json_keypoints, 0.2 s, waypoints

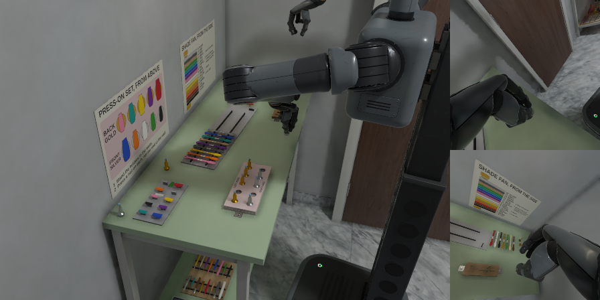R 437 -424 353, -1 0 -100, 97 -25 0, 22, tips 17 28 124, 25 66 125, 6 66 124, -13 40 66. L 357 -136 69, 0 0 -100, 23 97 0, 2, tips 17 -36 123, 24 -54 124, 6 -56 125, -13 -41 57. Base. Camera -5 1107 790, 38 -75 -54, -89 -45 0
{"right": {"points": [437.5, -423.6, 472.6, 416.7, -418.5, 352.7, 456.9, -429.0, 352.5], "thumb": [16.8, 27.8, 123.6], "index": [25.2, 65.8, 124.7], "middle": [5.6, 65.9, 124.1], "ring": [-13.1, 40.3, 66.3]}, "left": {"points": [357.2, -135.7, 188.5, 359.6, -125.4, 68.5, 354.4, -147.0, 68.6], "thumb": [17.2, -36.4, 123.3], "index": [24.2, -54.4, 124.2], "middle": [5.6, -55.9, 124.8], "ring": [-13.4, -41.3, 57.5]}, "base": [0.0, 0.0, 0.000]}

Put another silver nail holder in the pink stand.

{"right": {"points": [437.3, -423.2, 472.7, 416.4, -418.2, 352.8, 456.9, -428.7, 352.6], "thumb": [17.0, 26.9, 123.6], "index": [25.3, 65.8, 124.7], "middle": [5.6, 66.0, 124.0], "ring": [-13.3, 40.3, 66.4]}, "left": {"points": [357.6, -118.9, 221.4, 358.8, -110.1, 101.3, 354.2, -129.6, 101.5], "thumb": [17.9, -45.9, 119.8], "index": [24.2, -50.7, 123.0], "middle": [5.6, -50.4, 121.7], "ring": [-13.3, -41.4, 57.3]}}
